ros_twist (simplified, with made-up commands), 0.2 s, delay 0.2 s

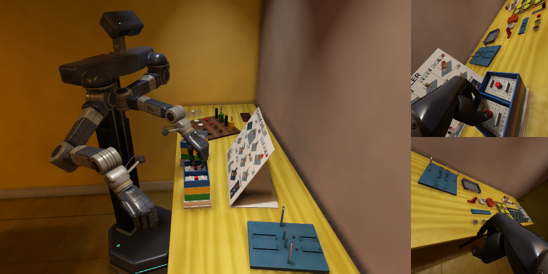R 550 -537 171, 8 -1 -100, 98 -16 8, 12, tips 15 28 124, 15 66 125, 6 43 74, -10 40 66, -22 39 60. L 514 -140 153, 7 -1 -100, -99 16 -7, 20, tips 16 -20 127, 15 -66 125, 6 -43 74, -10 -40 66, -21 -39 59. Base. Camera 998 -1000 795, -41 79 -46, 89 45 -2

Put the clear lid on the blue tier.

right_twist: {linear: {x: 0.000, y: 0.000, z: 0.000}, angular: {x: 0.00, y: 0.00, z: 0.00}}
right_gripper: {position: 0.012}
right_thumb: {thumb_x: 0.000, thumb_y: 0.000, thumb_z: 0.000}
right_index: {index_x: 0.000, index_y: 0.000, index_z: 0.000}
right_middle: {middle_x: 0.000, middle_y: 0.000, middle_z: 0.000}
right_ring: {ring_x: 0.000, ring_y: 0.000, ring_z: 0.000}
right_little: {little_x: 0.000, little_y: 0.000, little_z: 0.000}
left_twist: {linear: {x: 0.000, y: 0.000, z: 0.000}, angular: {x: 0.00, y: 0.00, z: 0.00}}
left_gripper: {position: 0.012}
left_thumb: {thumb_x: -0.004, thumb_y: -0.008, thumb_z: 0.000}
left_index: {index_x: 0.000, index_y: 0.000, index_z: 0.000}
left_middle: {middle_x: 0.000, middle_y: 0.000, middle_z: 0.000}
left_ring: {ring_x: 0.000, ring_y: 0.000, ring_z: 0.000}
left_little: {little_x: 0.000, little_y: 0.000, little_z: 0.000}
cmd_vel: {linear: {x: 0.000, y: 0.000}, angular: {z: 0.00}}
